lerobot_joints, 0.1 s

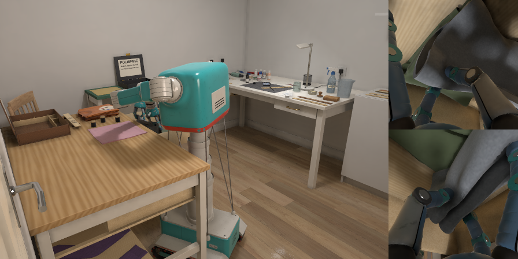R joints 55 37 -45 75 65 -84 -23, 564 -223 748, 9 15 -98, 48 86 17, 9, tips 0 -8 122, 77 0 121, 0 14 122, -75 0 122. L joints 80 6 -80 81 -105 72 151, 366 -120 756, -1 -19 -98, 50 85 -17, 4, tips 0 -4 120, 83 0 119, 0 -21 121, -75 0 121. Torso joints 367. Base. Camera -637 1358 1383, 41 -84 -35, -90 -43 -2
{"right_j1.pos": 55.3, "right_j2.pos": 37.5, "right_j3.pos": -45.5, "right_j4.pos": 74.5, "right_j5.pos": 64.7, "right_j6.pos": -84.0, "right_j7.pos": -23.5, "right_grip.pos": 7, "right_thumb_x.pos": 0.0, "right_thumb_y.pos": -8.2, "right_thumb_z.pos": 122.1, "right_index_x.pos": 77.0, "right_index_y.pos": 0.0, "right_index_z.pos": 120.8, "right_middle_x.pos": 0.0, "right_middle_y.pos": 14.3, "right_middle_z.pos": 121.7, "right_ring_x.pos": -75.4, "right_ring_y.pos": 0.0, "right_ring_z.pos": 121.9, "left_j1.pos": 79.8, "left_j2.pos": 5.8, "left_j3.pos": -80.3, "left_j4.pos": 81.2, "left_j5.pos": -105.1, "left_j6.pos": 71.6, "left_j7.pos": 151.1, "left_grip.pos": 3, "left_thumb_x.pos": 0.0, "left_thumb_y.pos": -4.1, "left_thumb_z.pos": 119.9, "left_index_x.pos": 82.9, "left_index_y.pos": 0.0, "left_index_z.pos": 118.8, "left_middle_x.pos": 0.0, "left_middle_y.pos": -21.1, "left_middle_z.pos": 121.1, "left_ring_x.pos": -75.4, "left_ring_y.pos": 0.0, "left_ring_z.pos": 121.4, "t1.pos": 367.2, "forward.pos": 0.0, "left.pos": 0.0, "turn_left.pos": 0.0}

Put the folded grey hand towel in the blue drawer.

{"right_j1.pos": 52.0, "right_j2.pos": 39.6, "right_j3.pos": -44.4, "right_j4.pos": 76.7, "right_j5.pos": 64.8, "right_j6.pos": -81.1, "right_j7.pos": -25.0, "right_grip.pos": 0, "right_thumb_x.pos": 0.0, "right_thumb_y.pos": 5.0, "right_thumb_z.pos": 113.7, "right_index_x.pos": 75.2, "right_index_y.pos": 0.0, "right_index_z.pos": 122.0, "right_middle_x.pos": 0.0, "right_middle_y.pos": -5.8, "right_middle_z.pos": 110.2, "right_ring_x.pos": -75.1, "right_ring_y.pos": 0.0, "right_ring_z.pos": 122.0, "left_j1.pos": 77.4, "left_j2.pos": 4.1, "left_j3.pos": -80.4, "left_j4.pos": 79.4, "left_j5.pos": -105.5, "left_j6.pos": 68.6, "left_j7.pos": 149.3, "left_grip.pos": 0, "left_thumb_x.pos": 0.0, "left_thumb_y.pos": -14.8, "left_thumb_z.pos": 112.1, "left_index_x.pos": 83.2, "left_index_y.pos": 0.0, "left_index_z.pos": 118.6, "left_middle_x.pos": 0.0, "left_middle_y.pos": -4.7, "left_middle_z.pos": 112.8, "left_ring_x.pos": -75.1, "left_ring_y.pos": 0.0, "left_ring_z.pos": 121.5, "t1.pos": 367.2, "forward.pos": 0.0, "left.pos": 0.0, "turn_left.pos": 0.0}
